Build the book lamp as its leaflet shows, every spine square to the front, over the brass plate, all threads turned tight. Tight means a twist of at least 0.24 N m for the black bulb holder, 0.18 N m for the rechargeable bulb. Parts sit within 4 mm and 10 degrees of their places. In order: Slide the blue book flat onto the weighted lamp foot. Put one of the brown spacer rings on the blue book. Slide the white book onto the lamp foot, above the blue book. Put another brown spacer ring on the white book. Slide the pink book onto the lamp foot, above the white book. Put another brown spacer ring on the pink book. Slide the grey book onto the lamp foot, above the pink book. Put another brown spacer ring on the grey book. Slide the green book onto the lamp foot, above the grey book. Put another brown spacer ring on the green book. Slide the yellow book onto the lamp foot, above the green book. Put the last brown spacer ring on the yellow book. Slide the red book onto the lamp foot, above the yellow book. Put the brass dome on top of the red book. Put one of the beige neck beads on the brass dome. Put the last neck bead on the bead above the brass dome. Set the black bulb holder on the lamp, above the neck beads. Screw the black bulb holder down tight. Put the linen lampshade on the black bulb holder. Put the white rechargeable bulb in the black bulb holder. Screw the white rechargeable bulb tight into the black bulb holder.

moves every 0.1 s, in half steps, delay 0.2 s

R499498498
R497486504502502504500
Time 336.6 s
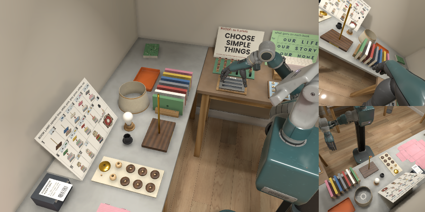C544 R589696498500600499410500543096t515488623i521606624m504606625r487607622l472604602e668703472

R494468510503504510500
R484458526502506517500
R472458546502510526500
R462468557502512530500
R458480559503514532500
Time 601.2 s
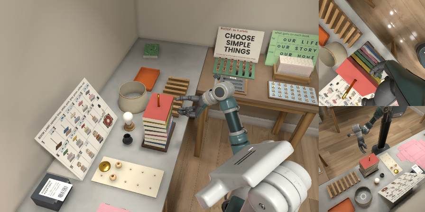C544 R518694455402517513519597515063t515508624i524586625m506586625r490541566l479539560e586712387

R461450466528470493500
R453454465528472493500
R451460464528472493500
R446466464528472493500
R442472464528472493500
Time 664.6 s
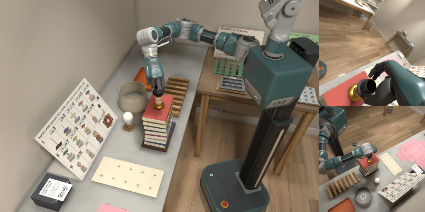C544 R494677467501600500544499410041t515518624i524575625m507575625r490540566l479539560e526652550

R502498499500398500500
R504500500502432499500
R504500500503472501500
hold
hold
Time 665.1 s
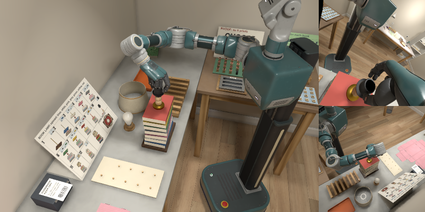C544 R495677466501600499591498459042t515518624i524575625m507575625r490540566l479539560e518654533

hold
hold
hold
R503500496
hold
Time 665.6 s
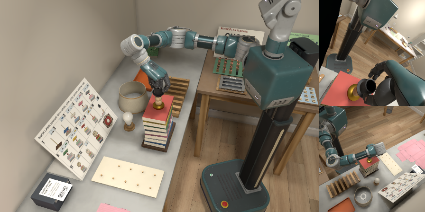C544 R494677467501600500591499459041t515518624i524575625m507575625r490540566l479539560e518653533

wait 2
R503500501500502500500t500505500i500496500m500495500
R502500504500504500500
R502500504500506500500t500501500i500496500m500495500
R503500501500508500500t500502500i499500500m500499500l500500499
R504498498500514500500t501506499i499499500m500498499r500500498l500500498
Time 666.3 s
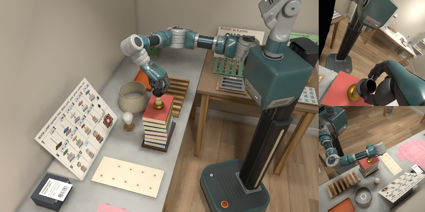C544 R494678467501600500590499457035t515521624i524571625m507571625r490540566l479539560e518654534

R504498498500520500500t501510498i500497499m500497498r500500497l501500497
R504498498500534500500
R505498497501552502500t501509498i500496499m499494498r500500497l501500497
R505498497501578502500m499494499r500500497
R505498497500598500500l500500497
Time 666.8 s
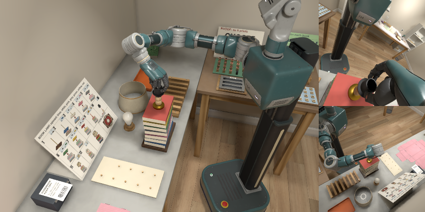C544 R494678467501600500582499443032t514523624i524570625m507571625r491540564l479539557e520654538

R505498497500608500500t502510499r499500497
R504500496500610500500l500500498
R503500496501610502500t503509499r500501497l500501498
R503500496501608502500
R503500496500604500500e536434536
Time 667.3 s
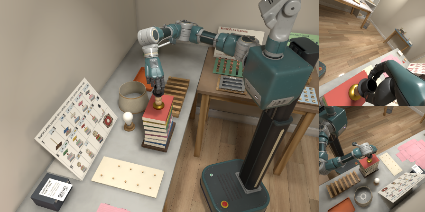C544 R494678467501600500502500400031t514523624i524569625m506570625r490540559l479539553e532654558

R503500496500602500500t504509498r499501499l500501499
R504500498501602502500
R503500496503604501500
R503500496503608501500r500501499l500501499
R501500497503610501500e456464435
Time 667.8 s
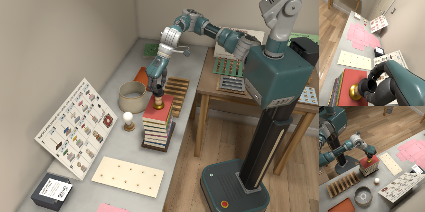C544 R494678467501600500421501439031t515524624i524569625m506571625r490541557l478541551e534643560

R501500497503610501500
R504500498504612500500e453456407
R504500498504584500500e470456428
R504498498504542500500
hold
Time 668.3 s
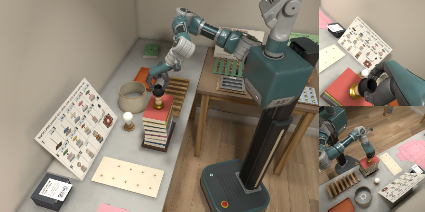C544 R494678466501600499405501530031t515524624i524569625m506571625r490542556l478542551e524633541

hold
R504498498503498501500t500507499r500501500
R501498497501492502500t500504499i500498500m500497499
R501498497500482500500t499500500i500501500m500501500r500499500
R501498497499462498500t500499500r500499500
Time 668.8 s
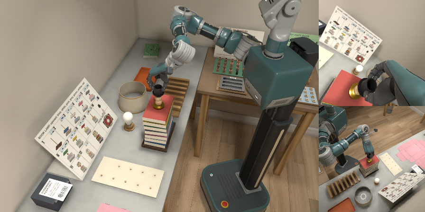C544 R494678467500600500408500538031t516524624i524569625m506571625r490543556l478542551e524632540

R503500496500442500500t500499500i500502500m500502500
R504500498500418500500t500498500i500502500m500502500e537520569
R504500500500402500500t499498500i500503500m500503500
R504498500498394501500t499498500i500501500
R504500500497396499500t499498500i500501500r500499502l500499501
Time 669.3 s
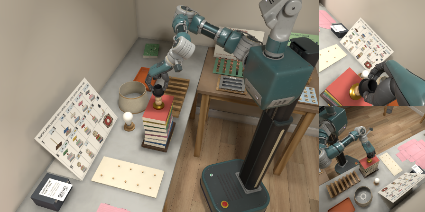C544 R494678466501600501401501489036t516521624i524572625m506573625r490542556l478542550e531636553

R502498499497398499500i500501500r500497503l500499503
R501498497497400499500r500499506l501498506
R501498497496400502500i500501501l500500504e504522507
R504500498496402500500r500500503l500500502
R504498498497400499500i500501500r500500502l500500502
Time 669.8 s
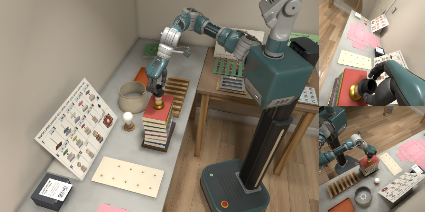C544 R494678466501600501441502419040t516519624i524574625m506575625r490539560l478540554e536643562

R504500498500396500500r500500502
R502500499500392500500r500500502e455512442
R502500499499390498500r500500502l500500501
R502496499499390498500
R504498498500390500500l501500501e454502413
